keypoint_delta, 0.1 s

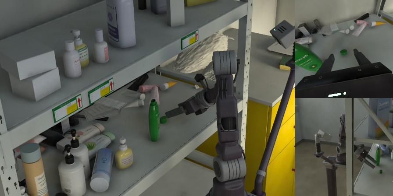R 62 948 1639, -63 57 53, 65 0 76, 70. Camera 2068, -2 48 88, 100 5 0

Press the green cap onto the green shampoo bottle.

R501500500498499499498499500
